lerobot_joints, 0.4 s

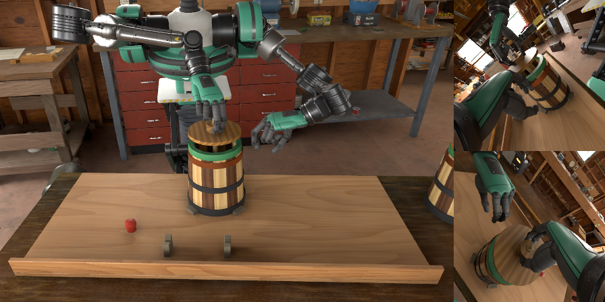R joints 116 25 -102 110 67 -69 75, 480 42 1022, 3 -2 -100, 96 29 3, 35, tips 15 19 124, 24 71 125, 6 69 125, -10 43 56, -22 42 51. L joints 55 42 -33 77 111 -93 -74, 507 184 961, -5 -34 -94, 14 93 -34, 36, tips 15 -22 125, 23 -72 125, 6 -73 125, -10 -40 66, -21 -39 60. Torso joints 255. Base. Camera 1305 -15 1440, -85 9 -52, 11 99 -1
{"right_j1.pos": 115.7, "right_j2.pos": 24.8, "right_j3.pos": -101.9, "right_j4.pos": 110.3, "right_j5.pos": 67.1, "right_j6.pos": -68.9, "right_j7.pos": 75.4, "right_grip.pos": 37, "right_thumb_x.pos": 15.3, "right_thumb_y.pos": 19.5, "right_thumb_z.pos": 124.3, "right_index_x.pos": 24.0, "right_index_y.pos": 70.6, "right_index_z.pos": 125.3, "right_middle_x.pos": 5.6, "right_middle_y.pos": 68.9, "right_middle_z.pos": 125.1, "right_ring_x.pos": -9.8, "right_ring_y.pos": 42.9, "right_ring_z.pos": 56.1, "right_little_x.pos": -21.9, "right_little_y.pos": 42.0, "right_little_z.pos": 50.6, "left_j1.pos": 54.6, "left_j2.pos": 42.2, "left_j3.pos": -33.4, "left_j4.pos": 77.4, "left_j5.pos": 110.8, "left_j6.pos": -92.6, "left_j7.pos": -74.3, "left_grip.pos": 37, "left_thumb_x.pos": 15.1, "left_thumb_y.pos": -21.5, "left_thumb_z.pos": 124.8, "left_index_x.pos": 23.2, "left_index_y.pos": -72.0, "left_index_z.pos": 125.5, "left_middle_x.pos": 6.1, "left_middle_y.pos": -72.6, "left_middle_z.pos": 125.3, "left_ring_x.pos": -9.8, "left_ring_y.pos": -40.2, "left_ring_z.pos": 65.9, "left_little_x.pos": -21.2, "left_little_y.pos": -39.1, "left_little_z.pos": 59.6, "t1.pos": 255.3, "forward.pos": 0.0, "left.pos": 0.0, "turn_left.pos": 0.0}

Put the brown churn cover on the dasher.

{"right_j1.pos": 114.0, "right_j2.pos": 24.4, "right_j3.pos": -103.7, "right_j4.pos": 110.9, "right_j5.pos": 63.8, "right_j6.pos": -67.9, "right_j7.pos": 77.5, "right_grip.pos": 21, "right_thumb_x.pos": 17.0, "right_thumb_y.pos": 46.0, "right_thumb_z.pos": 117.4, "right_index_x.pos": 22.3, "right_index_y.pos": 56.8, "right_index_z.pos": 121.5, "right_middle_x.pos": 5.4, "right_middle_y.pos": 56.5, "right_middle_z.pos": 120.8, "right_ring_x.pos": -9.9, "right_ring_y.pos": 43.1, "right_ring_z.pos": 56.1, "right_little_x.pos": -21.5, "right_little_y.pos": 42.0, "right_little_z.pos": 50.5, "left_j1.pos": 54.6, "left_j2.pos": 42.2, "left_j3.pos": -33.4, "left_j4.pos": 77.5, "left_j5.pos": 110.8, "left_j6.pos": -92.6, "left_j7.pos": -74.3, "left_grip.pos": 37, "left_thumb_x.pos": 14.4, "left_thumb_y.pos": -21.9, "left_thumb_z.pos": 124.8, "left_index_x.pos": 23.4, "left_index_y.pos": -72.5, "left_index_z.pos": 125.1, "left_middle_x.pos": 5.8, "left_middle_y.pos": -72.7, "left_middle_z.pos": 125.2, "left_ring_x.pos": -9.6, "left_ring_y.pos": -40.3, "left_ring_z.pos": 66.4, "left_little_x.pos": -20.6, "left_little_y.pos": -39.1, "left_little_z.pos": 59.2, "t1.pos": 255.1, "forward.pos": 0.0, "left.pos": -0.1, "turn_left.pos": 0.0}
